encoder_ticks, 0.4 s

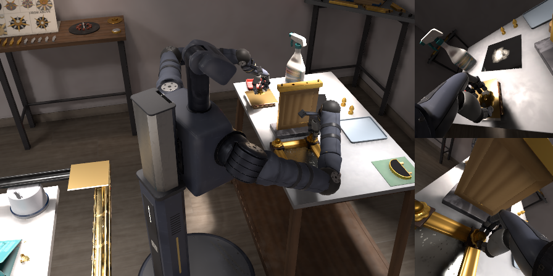R joints 58 19 -49 83 61 -75 -12, 602 -21 803, 0 -1 -100, 52 85 -1, 17, tips 14 31 124, 21 63 125, 4 61 125, -12 59 122, -27 61 109. L joints 93 63 -96 98 67 -57 42, 608 337 850, 0 0 -100, -100 1 0, 40, tips 15 -20 124, 21 -75 126, 4 -75 125, -12 -69 122, -28 -71 109. Torso joints 555. Base. Camera -561 -975 1887, 44 67 -60, 83 -56 -2
2706,2261,1490,2993,2747,1190,1909,17,14,31,124,21,63,125,4,61,125,-12,59,122,-27,61,109,3107,2767,959,3159,2816,1397,2521,40,15,-20,124,21,-75,126,4,-75,125,-12,-69,122,-28,-71,109,555,0,0,2048

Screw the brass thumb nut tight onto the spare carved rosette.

2668,2201,1461,3108,2340,1023,2553,2,16,43,121,21,57,123,5,58,124,-12,59,122,-27,61,109,3108,2767,959,3158,2816,1397,2521,25,17,-34,121,21,-65,124,4,-70,124,-12,-69,122,-28,-71,109,555,0,0,2048
